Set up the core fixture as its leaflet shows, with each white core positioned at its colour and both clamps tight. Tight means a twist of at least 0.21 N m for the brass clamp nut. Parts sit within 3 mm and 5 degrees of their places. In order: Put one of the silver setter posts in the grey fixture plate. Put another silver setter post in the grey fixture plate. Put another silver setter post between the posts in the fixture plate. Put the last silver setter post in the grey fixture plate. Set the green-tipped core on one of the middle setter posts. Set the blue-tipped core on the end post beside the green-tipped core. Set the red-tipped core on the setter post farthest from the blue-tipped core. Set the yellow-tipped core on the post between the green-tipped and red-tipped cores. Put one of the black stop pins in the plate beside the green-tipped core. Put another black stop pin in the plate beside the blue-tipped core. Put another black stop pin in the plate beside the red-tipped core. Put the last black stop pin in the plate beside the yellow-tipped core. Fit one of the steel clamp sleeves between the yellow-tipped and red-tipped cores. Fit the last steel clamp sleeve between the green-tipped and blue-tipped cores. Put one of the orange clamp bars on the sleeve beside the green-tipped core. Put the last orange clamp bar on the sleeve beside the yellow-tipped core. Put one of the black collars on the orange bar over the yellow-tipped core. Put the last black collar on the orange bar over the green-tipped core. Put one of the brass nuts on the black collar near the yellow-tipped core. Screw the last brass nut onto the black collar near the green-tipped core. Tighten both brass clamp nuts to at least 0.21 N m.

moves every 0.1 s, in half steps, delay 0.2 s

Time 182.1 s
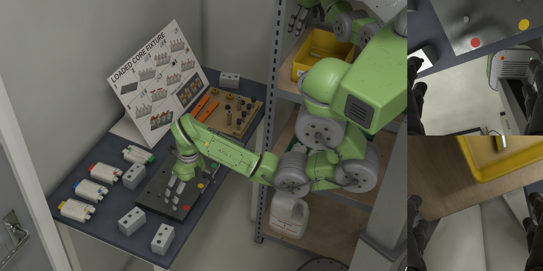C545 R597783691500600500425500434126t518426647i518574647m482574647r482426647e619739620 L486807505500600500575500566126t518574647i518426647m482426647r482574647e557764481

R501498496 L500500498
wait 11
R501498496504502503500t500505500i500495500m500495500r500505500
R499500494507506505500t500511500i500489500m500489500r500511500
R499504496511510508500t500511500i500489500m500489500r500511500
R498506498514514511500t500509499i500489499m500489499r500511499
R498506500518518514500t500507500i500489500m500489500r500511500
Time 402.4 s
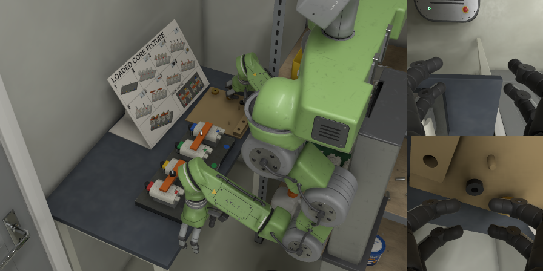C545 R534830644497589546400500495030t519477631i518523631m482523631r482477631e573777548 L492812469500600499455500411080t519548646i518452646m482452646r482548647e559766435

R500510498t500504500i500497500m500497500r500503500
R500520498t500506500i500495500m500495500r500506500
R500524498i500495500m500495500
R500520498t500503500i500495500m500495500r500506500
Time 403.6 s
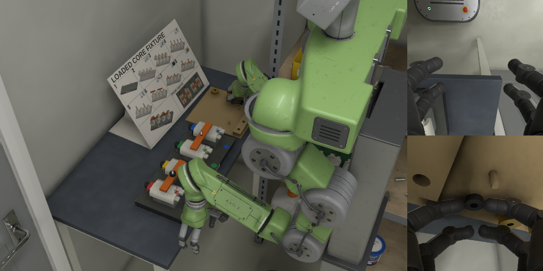C545 R534836644497588547400500495020t519481630i518517630m482511631r482492631e573777548 L492812469500600499455500411080t519548646i518452646m482452646r482548647e559766435

Rt500504500i500497499m500497498r500503498
Rt500505499i500494498m500494496r500506496
hold
R500502498t500505499i500493498m500494497r500507497
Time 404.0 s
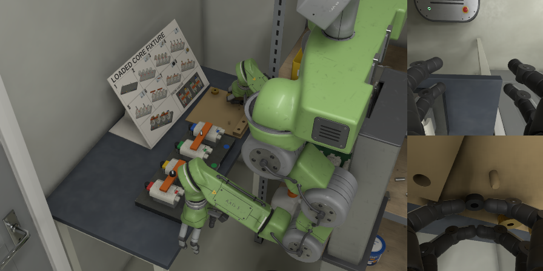C545 R534836644497588547400500495019t519482630i518517630m482508631r482494631e573778548 L492812469500600499455500411080t519548646i518452646m482452646r482548647e559766435

R500490498m500494497
R499476496r500506497
R494462489502504500500t500503498m500495497r500505497
R487458473502510500500t500502499i500496498m500497498r500503498
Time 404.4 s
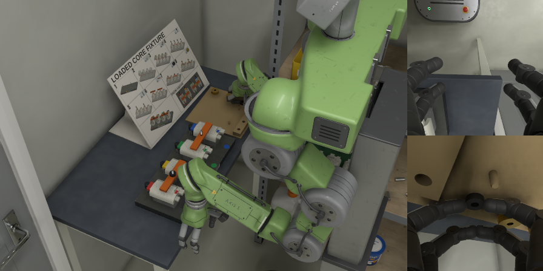C545 R534835644497589546400500495016t519484630i518516630m482507630r482495630e573777548 L492812469500600499455500411080t519548646i518452646m482452646r482548647e559766435

R472456446500520500500
R458458419500530500500t500502500i500498500m500495498r500505498
R447458402500536498500t500502500i500498500m500494498
R453466416498532498500t500505501i500498502m500497500r500501500
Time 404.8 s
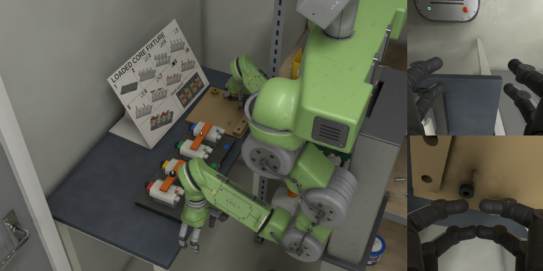C545 R530826636502588547400499505010t519486629i518512629m482507630r482495630e573777545 L492812469500600499455500411080t519548646i518452646m482452646r482548647e559766435

R474482456t500505501i500497502m500497500
R494496489t500505501i500497501
Rt500504500i500495500
R502500500500500500500t500499500i500499500m500502499r500497499
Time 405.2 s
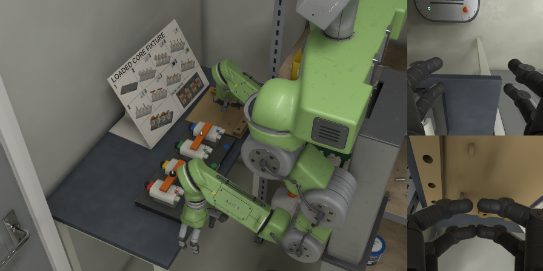C545 R522820623511588546403500522003t519491630i518510631m482507632r482494631e572776542 L492812469500600499455500411080t519548646i518452646m482452646r482548647e559766435

R505500507500492500500t500492501i500506500m500508499r500492499
R511504518500480500500t500487500i500512500m500513499r500487499
R522512537500464500500t500486502i500514500m500514500r500486500
R530516555500446502500t500491501m500510500
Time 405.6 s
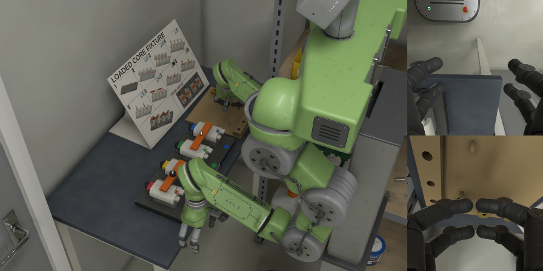C545 R523821624509588546402500519006t519488631i518511630m482511631r482490630e572776542 L492812469500600499455500411080t519548646i518452646m482452646r482548647e559766435

R535520564500436502500r500494500
R536526566502436502500t500499499
R529528552502450502500
R516528532502470500500
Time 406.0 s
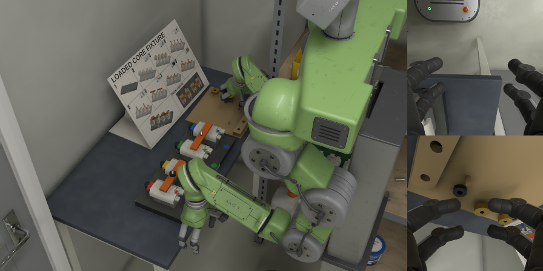C545 R528825635491589545402500480029t519477632i518522631m482523631r482478631e575777542 L492812469500600500455500411080t519548646i518452646m482452646r482548647e559766435

R506520511502486500500
R502508502
hold
hold
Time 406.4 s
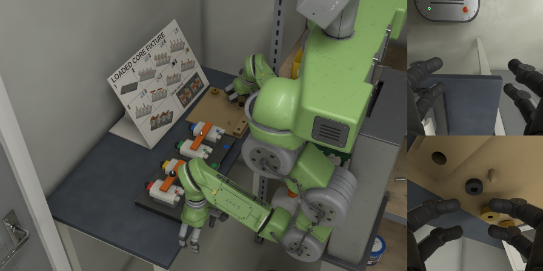C545 R531830642481588543408500461030t519477631i518523631m482523631r482477630e576777545 L492812469500600499455500411080t519548646i518452646m482452646r482548647e559766435

R503510496t500503500i500499500m500499500r500501500
R503522496t500507500i500495500m500495500r500505500
R502526498
R500520498i500495500m500495500r500505500
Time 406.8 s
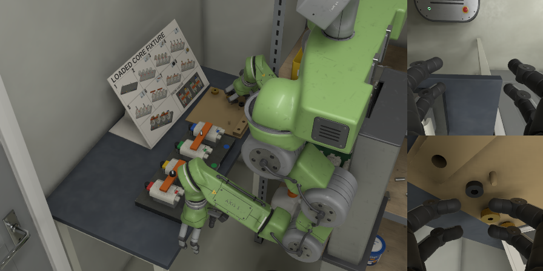C545 R531832641481588543408500461028t519478631i518522631m482523631r482477630e576777545 L492812469500600499455500411080t519548646i518452646m482452646r482548647e559766435

R500514498i500495500m500495500r500505500
R500510498t500497500i500499500m500495500r500505500
Rm500495500r500505500
Ri500501500m500495500r500505500
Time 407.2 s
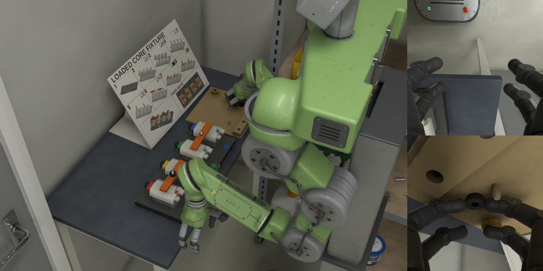C545 R531835641481588543408500461018t519483631i518517631m482516631r482484631e576778544 L492812469500600499455500411080t519548646i518452646m482452646r482548647e559766435

Rm500495500r500505500
Rm500495500r500505500
Rm500495500r500505500
Rm500495500r500505500
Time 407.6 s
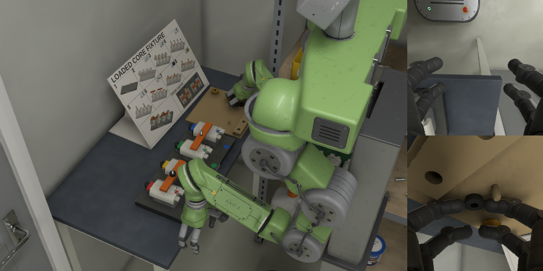C545 R531836641481588543408500461020t519482630i518518630m482511631r482489631e576778545 L492812469500600499455500411080t519548646i518452646m482452646r482548647e559766435

Rt500501500i500500501m500499499r500501499
Rt500503500i500496499m500497497r500503498
Rt500505499i500494498m500495496r500505496
R502502498t500504499
R500492498t500505499i500493498m500494498r500505498
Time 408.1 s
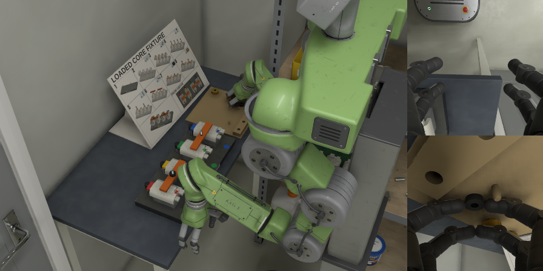C545 R531836641481588543408500461019t519482630i518518630m482507630r482493630e576778545 L492812469500600499455500411080t519548646i518452646m482452646r482548647e559766435

R500476498r500505498
R500454500500500500500t500504499i500494498m500495498r500504498
R500438498i500496499m500496499r500504499
R496422489500492500500t500501500i500499500m500495498r500505498
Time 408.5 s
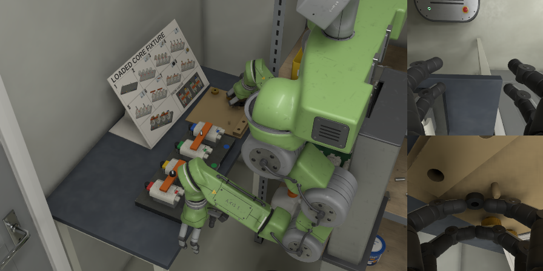C545 R531834641481588543408500461015t519485630i518516630m482506630r482494630e576778544 L492812469500600499455500411080t519548646i518452646m482452646r482548647e559766435

R490416478500482500500t500501501i500500502m500498500r500501500
R490444480500484500500t500504502i500497502r500502500
Rt500505501m500498500
Rt500505501i500496501
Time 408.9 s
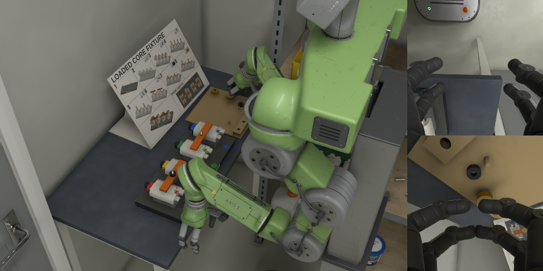C545 R530819639479588542410500456008t519488629i518512629m482506631r482494630e576776544 L492812469500600499455500411080t519548646i518452646m482452646r482548647e559766435

Rt500505500i500495500
R502502500t500496500i500503500m500505499r500495499
R504514503500504500500t500489500i500509500m500511499r500490499
R505528507500508500500t500484501i500515500m500516499r500485500
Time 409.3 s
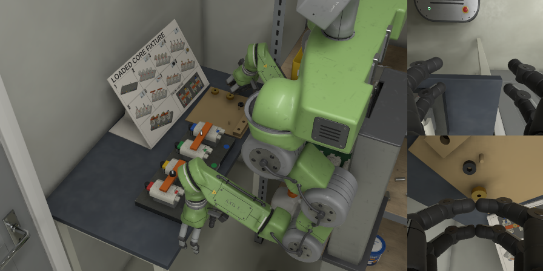C545 R529816638478588541412500453000t519494631i518508631m482506632r482493631e576776544 L492812469500600499455500411080t519548646i518452646m482452646r482548647e559766435

R508546512500510500500t500488501i500512500r500488500
R508554514500512500500r500492500
R506548509
R503532505502504500500t500499499
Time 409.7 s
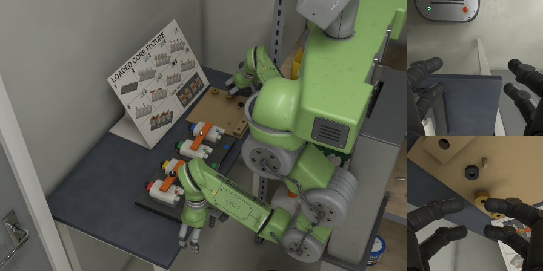C545 R530821639479588542410500456021t519481631i518518631m482518631r482482631e576776544 L492812469500600499455500411080t519548646i518452646m482452646r482548647e559766435

R502516500t500500499
hold
R501498496500500500500
hold
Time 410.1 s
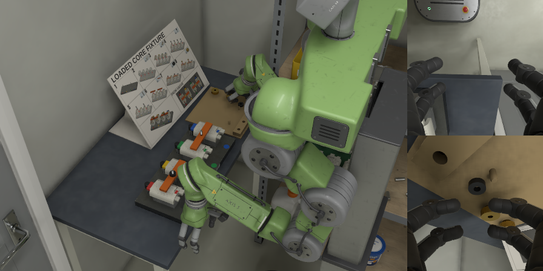C545 R531830642481588543408500461030t519477631i518523631m482523631r482477631e576777545 L492812469500600499455500411080t519548646i518452646m482452646r482548647e559766435

hold
R500512498t500504500i500496500m500496500r500504500
R498522498t500505500i500495500m500495500r500505500
R498526498t500505500i500495500m500495500r500505500
